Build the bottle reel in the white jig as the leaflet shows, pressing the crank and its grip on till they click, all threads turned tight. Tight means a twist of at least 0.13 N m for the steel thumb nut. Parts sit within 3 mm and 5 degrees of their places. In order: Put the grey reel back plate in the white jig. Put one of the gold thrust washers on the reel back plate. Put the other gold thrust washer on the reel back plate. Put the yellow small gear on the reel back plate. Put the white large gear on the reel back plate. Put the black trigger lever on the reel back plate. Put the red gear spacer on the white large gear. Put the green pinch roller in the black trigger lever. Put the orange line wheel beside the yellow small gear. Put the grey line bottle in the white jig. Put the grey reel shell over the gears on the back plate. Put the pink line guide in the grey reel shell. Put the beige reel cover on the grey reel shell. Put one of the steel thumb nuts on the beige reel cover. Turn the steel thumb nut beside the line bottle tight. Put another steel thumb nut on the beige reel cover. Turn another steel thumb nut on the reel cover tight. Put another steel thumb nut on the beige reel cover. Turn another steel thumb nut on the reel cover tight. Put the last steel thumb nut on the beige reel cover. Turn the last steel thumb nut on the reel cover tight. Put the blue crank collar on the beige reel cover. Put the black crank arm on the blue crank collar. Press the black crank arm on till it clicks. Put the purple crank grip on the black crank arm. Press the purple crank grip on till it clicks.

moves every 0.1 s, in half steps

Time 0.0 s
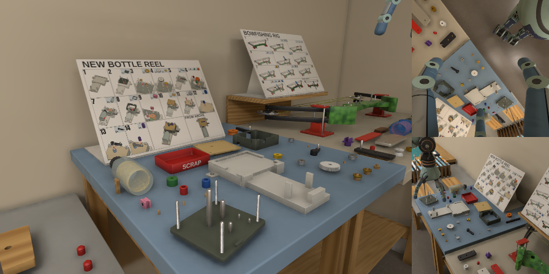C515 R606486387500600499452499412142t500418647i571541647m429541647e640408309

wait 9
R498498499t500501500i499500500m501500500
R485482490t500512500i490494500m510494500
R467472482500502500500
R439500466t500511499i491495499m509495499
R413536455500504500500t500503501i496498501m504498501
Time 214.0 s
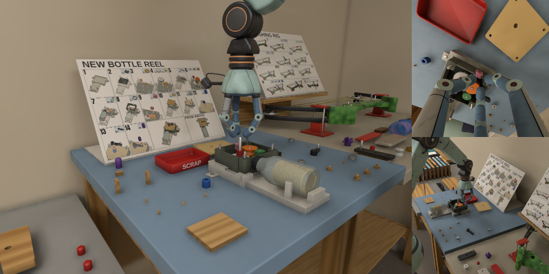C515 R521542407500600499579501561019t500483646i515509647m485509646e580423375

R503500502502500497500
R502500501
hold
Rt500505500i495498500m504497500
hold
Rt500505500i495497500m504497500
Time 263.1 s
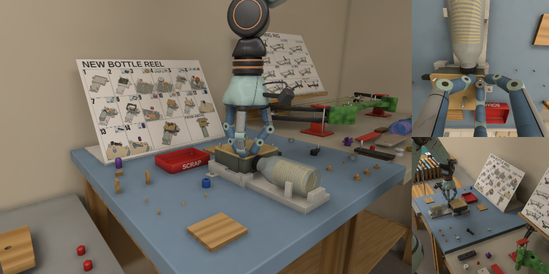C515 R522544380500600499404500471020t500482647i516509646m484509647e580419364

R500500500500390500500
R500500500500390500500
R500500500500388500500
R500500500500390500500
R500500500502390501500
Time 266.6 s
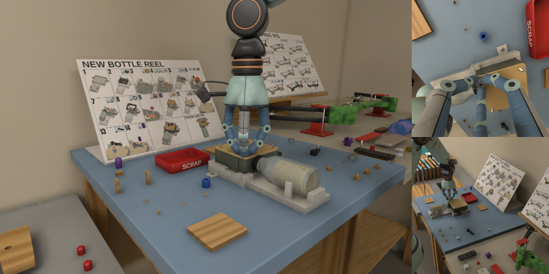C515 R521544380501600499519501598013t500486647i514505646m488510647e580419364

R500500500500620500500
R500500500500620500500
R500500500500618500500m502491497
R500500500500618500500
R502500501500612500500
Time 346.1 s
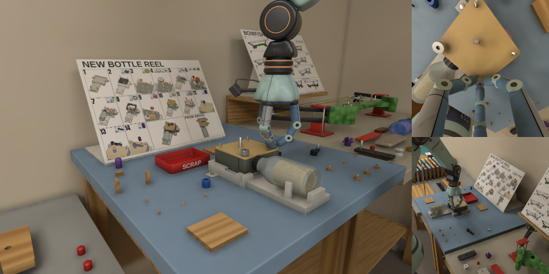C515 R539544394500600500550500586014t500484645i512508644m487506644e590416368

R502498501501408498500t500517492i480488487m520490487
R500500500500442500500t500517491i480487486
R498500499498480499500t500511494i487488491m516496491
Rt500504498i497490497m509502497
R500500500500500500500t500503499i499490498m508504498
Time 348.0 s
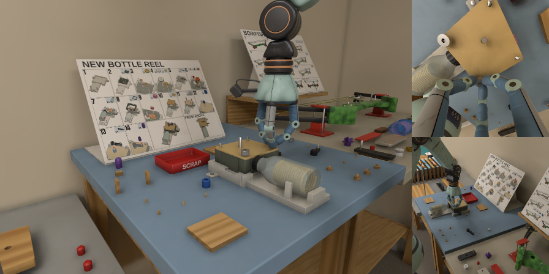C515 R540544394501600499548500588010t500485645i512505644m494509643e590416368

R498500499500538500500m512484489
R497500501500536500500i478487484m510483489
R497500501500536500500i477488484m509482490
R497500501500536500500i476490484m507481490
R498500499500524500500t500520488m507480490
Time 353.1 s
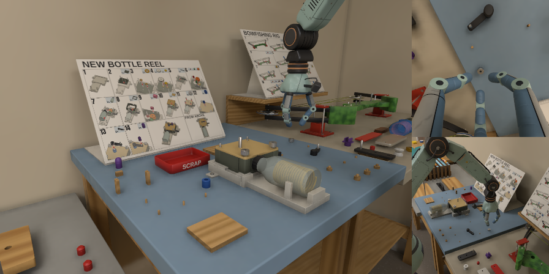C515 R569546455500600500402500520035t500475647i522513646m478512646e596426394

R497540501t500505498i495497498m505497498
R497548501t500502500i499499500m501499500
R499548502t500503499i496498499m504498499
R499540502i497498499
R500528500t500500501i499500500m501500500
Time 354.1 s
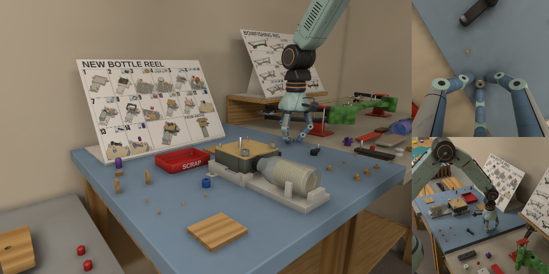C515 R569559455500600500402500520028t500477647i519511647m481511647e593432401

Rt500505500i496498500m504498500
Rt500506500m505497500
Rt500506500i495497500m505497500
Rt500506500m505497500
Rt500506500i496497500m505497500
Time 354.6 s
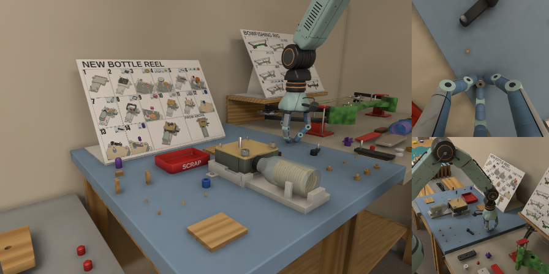C515 R569559455500600500402500520014t500485648i514508647m487508648e593432401

Rt500502499i498498499m503498499
Rt500505497i493496496m507496496
hold
Rm506496496
Ri495497497
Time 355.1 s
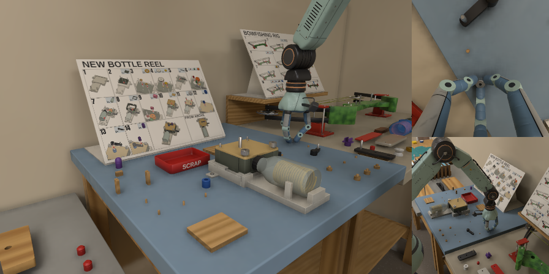C515 R569559455500600500402500520013t500486647i513507647m487507647e593432401

hold
hold
R498472499500496500500
R493444493500488500500
R478444475500462500500
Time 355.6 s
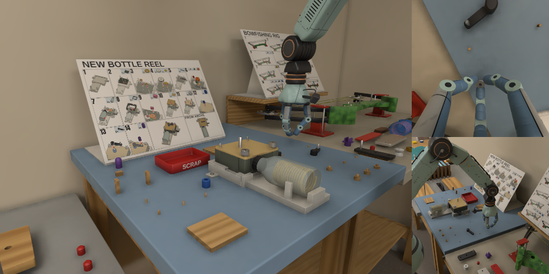C515 R567552453500600500401500512013t500486647i513507646m488507647e594429398

R461456457500432500500
R452470449500416500500
R450478445500412500500
R448480444498410499500
R448482444499410497500
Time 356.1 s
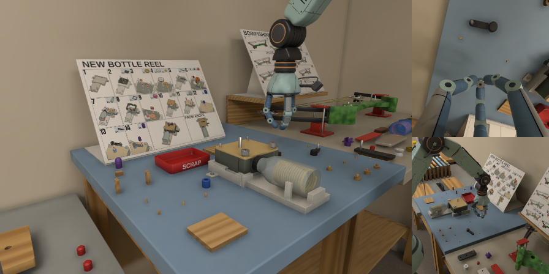C515 R554544439500600500422500437013t500486647i513508646m488507647e592423387

R450482445500410500500
R449482442500410500500
R451482443500412500500
R450482445500410500500
R450482445498408499500
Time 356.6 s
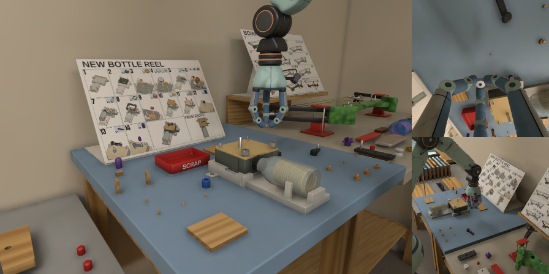C515 R540539423500600500498500400013t500486647i513508646m488507647e589420379

R450480445498410499500
R448482447499412502500
R453488447499416502500
R463506458500432500500
R475524472500454500500
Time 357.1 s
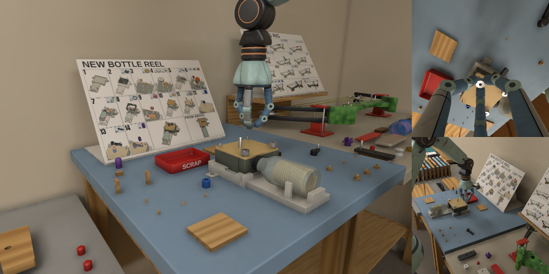C515 R528538410501600500566500425013t500486647i513508646m488507647e586420374

R487522487497478501500
hold
R500500500500500500500
hold
hold
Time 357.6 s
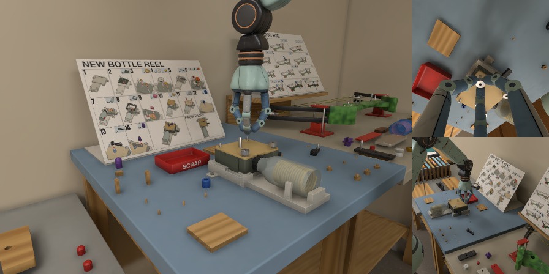C515 R527540409501600500571499429013t500486647i513508646m488507647e584421374

hold
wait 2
R498508499
R497518498
R497520498
R498518499
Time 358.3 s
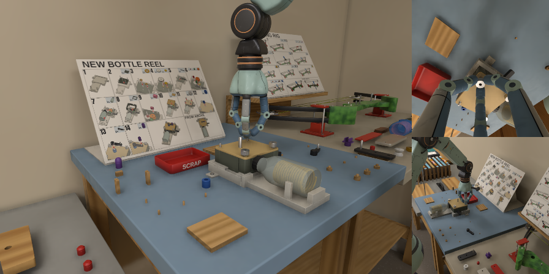C515 R527542409501600500570499429013t500486647i513508646m488507647e582422375

R500512500i494498498m505495497
hold
hold
R500502500500546500500
R500502500499592502500
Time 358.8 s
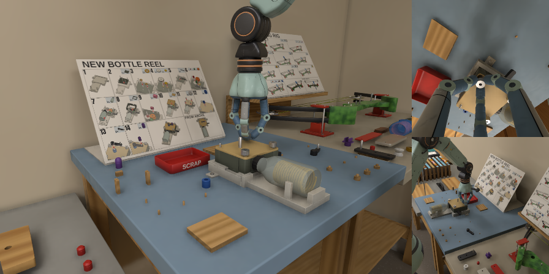C515 R527544409500600500560500420013t500486647i513508647m488507646e581422375

R500502500499610502500
R499502502500612500500
R499502502498610499500
R499502502498612499500
R501502503500612500500
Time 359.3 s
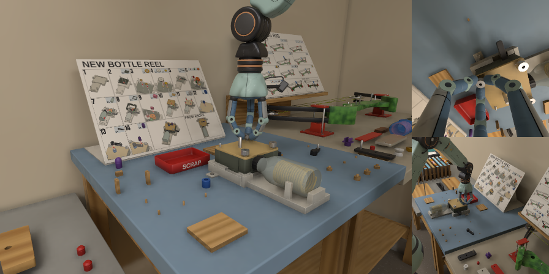C515 R527544409500600499462500408013t500486647i513508647m488507646e581422376

R501502503500610500500
R502502501500610500500
R502502501500612500500
R502502501499610502500
R502502501499610502500
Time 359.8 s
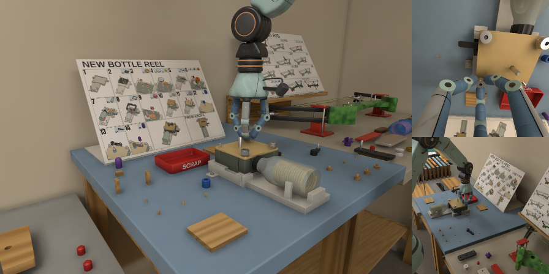C515 R527544409500600500401500486013t500486647i513508647m488508646e582422375

R502502501498610499500
R502502501498610499500
R502502501500610500500
R503502499500610500500
R503502499500610500500
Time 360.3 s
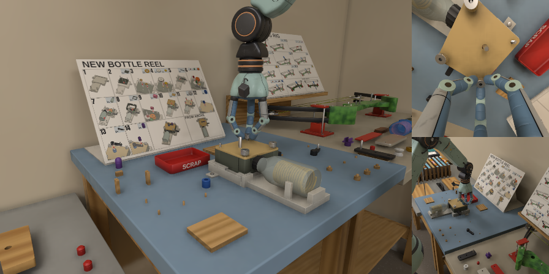C515 R527544409500600500438500579013t500486647i513508647m488508646e582422376

R503502499500610500500
R501502498499610502500
R501502498499610502500
R501502498498610499500
R501502498498610499500
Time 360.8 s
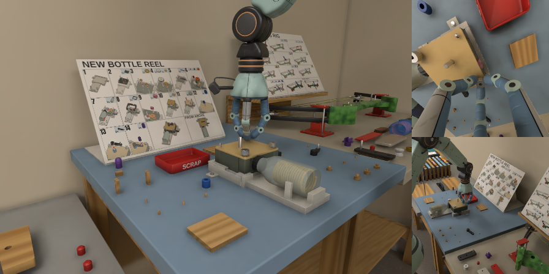C515 R527544409500600500537500593013t500486647i513508647m488507646e582422375

R501502498500610500500
R501502498500610500500
R499502497500610500500
R499502497500610500500i493497497m504496498
R499502497498608499500
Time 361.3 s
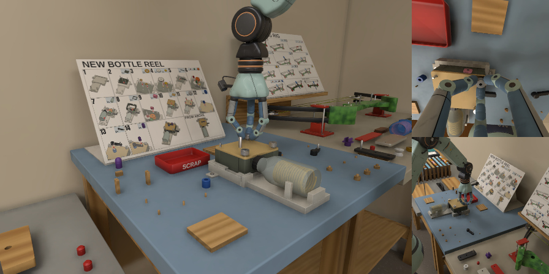C515 R527544409500600500599500514013t500486647i513508647m488508646e582422375

R499502497497602501500
R500502500500564500500
R501502498500522500500
R499502497500504500500
hold
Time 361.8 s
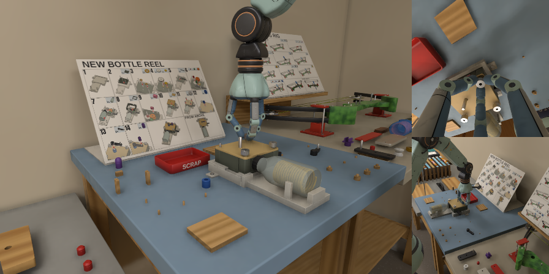C515 R527544409500600500594500466013t500486647i513508647m488508646e582422375

hold
R500502500500498500500t500504498i495498497m502496498
R500502500500490500500t500501499i498499499m501499499
R501502498500452500500t500499500i501501500m499501500
R501502498500410500500t500497500i503502500m497502500
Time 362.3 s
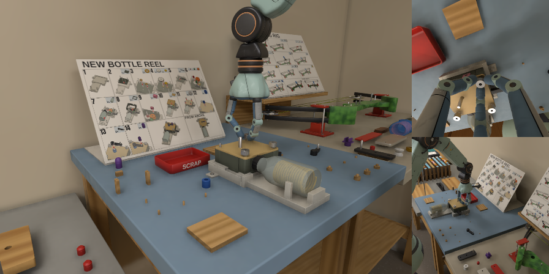C515 R527544409500600500600500491015t500484647i514509647m487508646e582422375

R500500500500394500500t500497500
R500500500501390498500
R500500500501390498500
R500500500500390500500i500499500
R499500502500390500500
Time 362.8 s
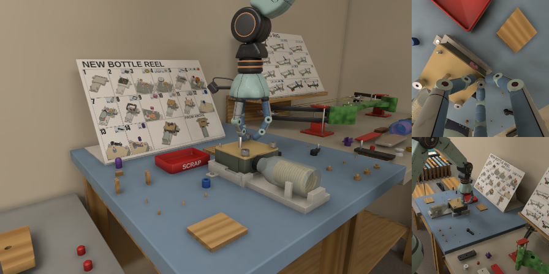C515 R527544409501600500558500581020t500482647i516509647m485509646e581422375

R500500500500388500500
R500500500500390500500
R500500500500390500500
R500500500500390500500
R500500500500390500500
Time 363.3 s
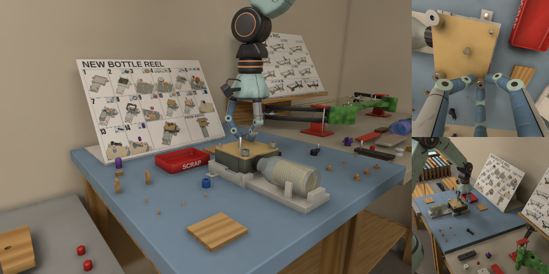C515 R527544409500600500458500591020t500482647i516509646m485509646e582422375

R500500500500390500500
R500500500501390498500
R500500500501390498500
R500500500498388499500
R500500500498390499500
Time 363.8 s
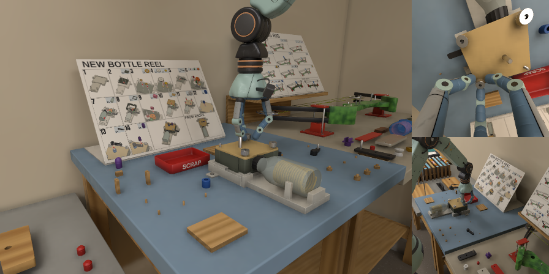C515 R527544409501600499402501519020t500482647i516509646m485510646e581422375

R500500500500390500500
R500500500500390500500
R500500500500388500500
R500500500500388500500
R500500500500390500500
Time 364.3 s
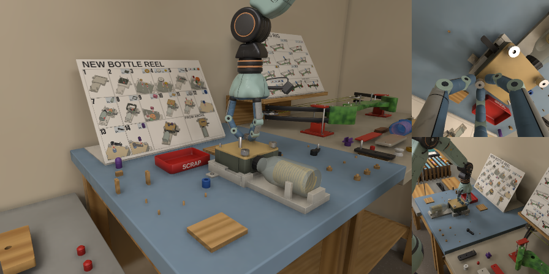C515 R527544409501600499443500417020t500482647i516509646m485510646e581422376

R500500500500392500500
R500500500500390500500
R500500500500390500500
R500500500500390500500
R500500500500390500500
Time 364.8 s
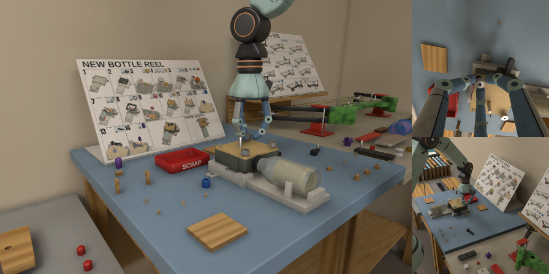C515 R527544409501600499533499406020t500482647i516509646m485510646e581422376

R500500500500396500500
R500500500500436500500
hold
hold
hold
Rt500505500i496498500m504497500
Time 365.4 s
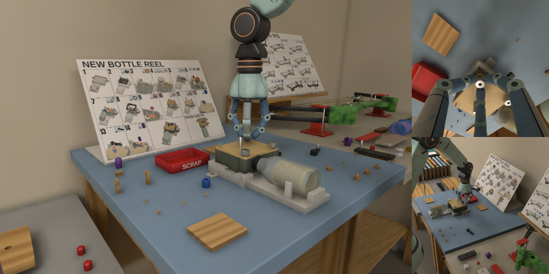C515 R527544409501600499574499433020t500482647i516509646m485509646e581422376

R500498500
R499498502499508502500t500506500i496498500
R500500500500522500500t500500499m504497500
R500500500500560500500t500504498i495498498m504497498
R500500500500596500500t500506497i494497497m506496497
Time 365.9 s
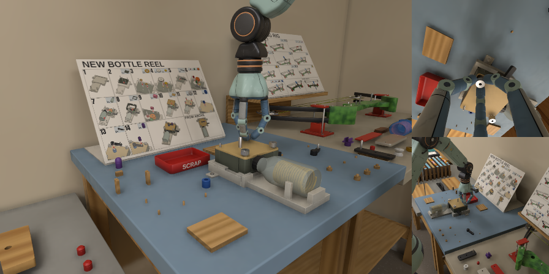C515 R527544409501600499557499418014t500484647i514507647m488507647e581422376

R500500500500614500500i493497496
R500500500500616500500
R500500500500620500500m505496497
R500500500500618500500
R500500500500618500500
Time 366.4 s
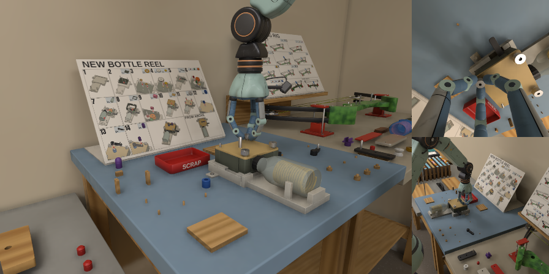C515 R527544409500600499443500418013t500485647i513506646m488508647e581422376

R500498500500618500500
R498498499500618500500i494499498m505495497
R498500499500618500500
R501500498500618500500
R501498498500618500500
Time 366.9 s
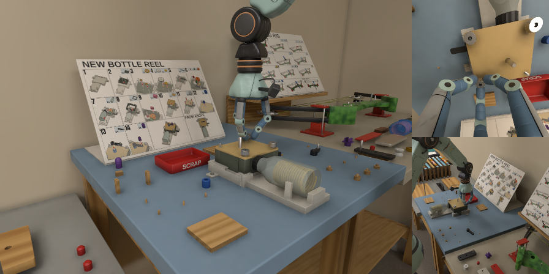C515 R527544409501600500401501515013t500485647i513507647m488508647e581422375

R500500500500620500500
R500500500499620502500
R500498500499618502500
R500498500500618500500
R500500500500616500500
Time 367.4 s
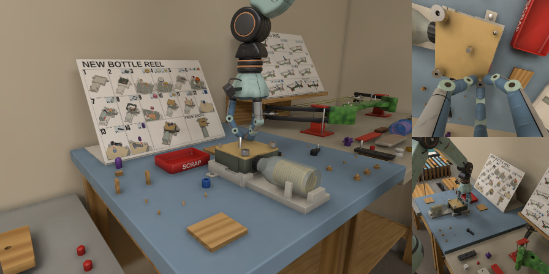C515 R527544409501600500460501592013t500485647i513507647m488508647e581422375

R500500500500618500500
R500498500500620500500
R500498500500618500500
R500500500500618500500
R500500500500616500500
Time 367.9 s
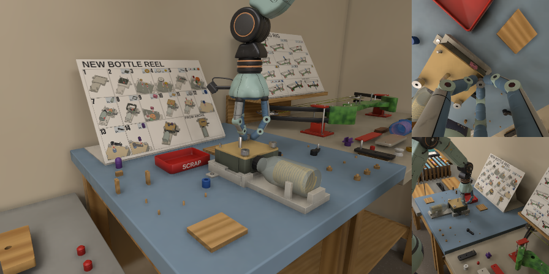C515 R527544409501600499574500568013t500486647i513507647m488508647e581423376

R500498500500618500500t500504498i493499497m505495496
R500498500500618500500
R501498498502618501500
R501500498502608501500
R500500500500568500500
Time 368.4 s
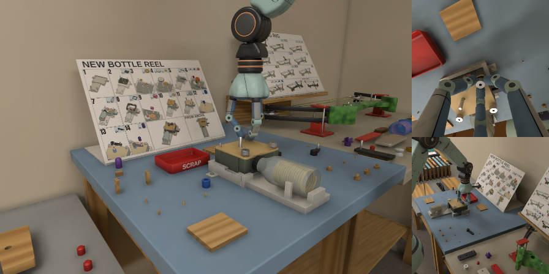C515 R527544409500600500596500471013t500485647i513508647m488508646e582422375

hold
R498498499500504500500t500504499i495499498
hold
R501498498
Rt500502499i496499498m504497498
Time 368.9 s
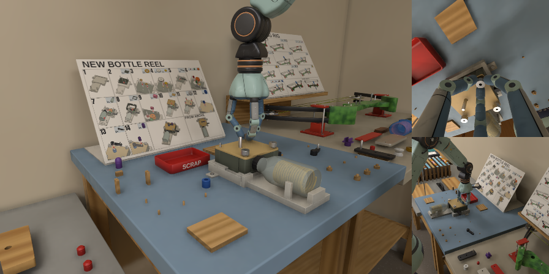C515 R527544409500600500594499466013t500485647i513508647m488508646e581422375

Rt500501499i499500499m501499499
R500500500500492500500t500499500i501500500m499501500
R500500500500452500500t500497500i502502500m497502500
R500500500500410500500i502501500
R501500498500392500500
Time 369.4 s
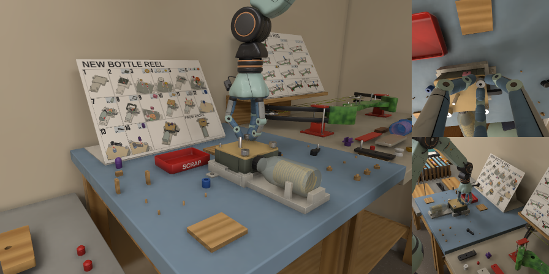C515 R527544409500600500600500501019t500483647i515509647m485509646e581422375

R501500498500392500500
R500500500500390500500
R500500500500390500500t500500499
R500500500501388498500
R500500500501390498500
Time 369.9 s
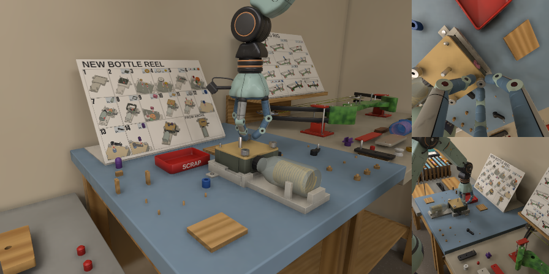C515 R527544409501600500549500587020t500482647i516509647m484509646e581422375

R500500500498390499500
R500500500498390499500
R500500500500390500500
R500500500500388500500
R500500500500388500500
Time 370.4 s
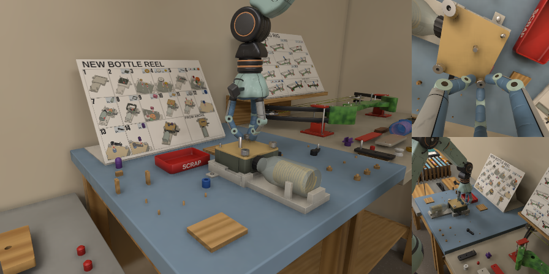C515 R527544409501600500440501580020t500482646i516509647m484510646e581422375

R500500500500390500500
R500500500500392500500
R500500500500388500500
R500500500498388499500
R500500500498390499500
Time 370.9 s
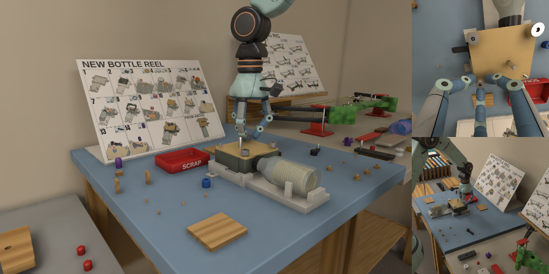C515 R527544409501600499401501487020t500482646i516509647m484510646e581422375

R500502500500390500500m500499500
R500500500500392500500
R500500500500390500500
R500500500500390500500
R500500500500390500500
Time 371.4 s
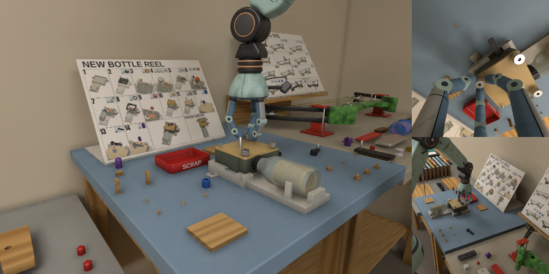C515 R527544409501600499462500407020t500482646i516509647m484509646e581422376

R500500500500390500500
R500500500500392500500
R500500500500390500500
R500500500500390500500
R500500500500396500500
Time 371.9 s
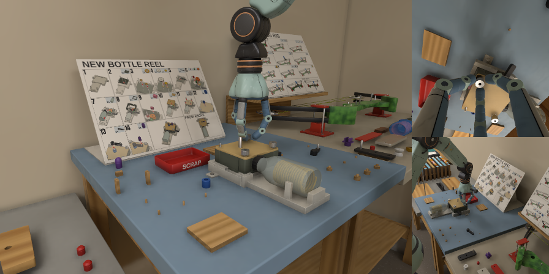C515 R527544409501600499560499420020t500482646i516509647m484509646e581422375

R500500500500436500500
hold
hold
hold
Rt500504500i495497500m504498500
R501500503500502500500
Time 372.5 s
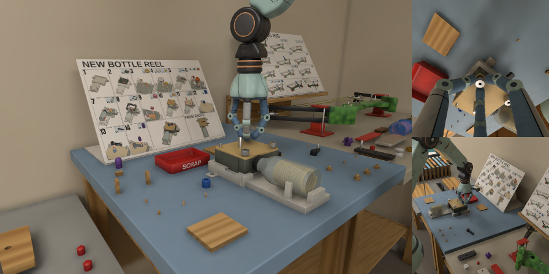C515 R527544409501600500574499433017t500483646i514508647m486508646e581422375

R501500503500508500500t500504500m504498500
R500500500500522500500t500501500i498499499m501500500
R500500500500560500500t500504498i495497497m505497497
R500500500500598500500i494496496m506496496
R500500500500614500500i494497497m505496497
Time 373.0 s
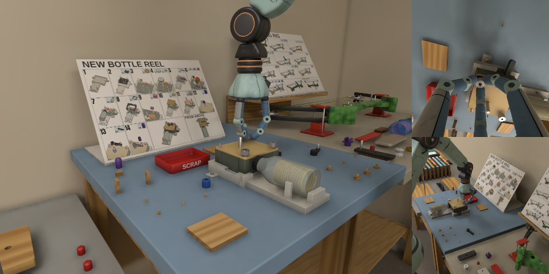C515 R527544409501600499528499404013t500485647i513507647m488508646e581423376

R500500500500618500500
R500500500500618500500
R500500500500616500500
R500500500500616500500
R500500500500616500500
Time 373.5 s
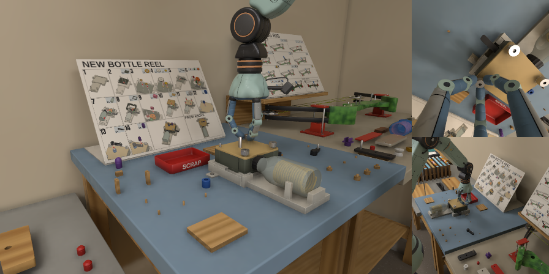C515 R527544409501600499426500433013t500485647i512507647m487507646e581423376

R500500500500618500500
R501500498500618500500
R501500498500620500500
R500500500500616500500
R500500500500618500500
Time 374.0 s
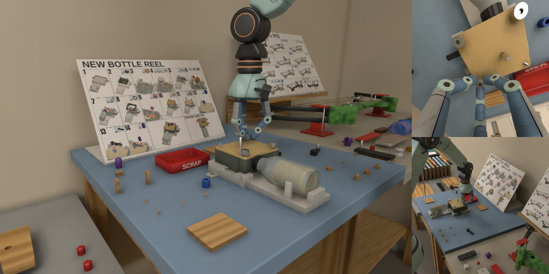C515 R527544409501600500407501537013t500485646i512507647m487507646e581422376

R501498498500618500500
R501498498500618500500
R500500500500618500500
R500500500500618500500
R500500500500616500500
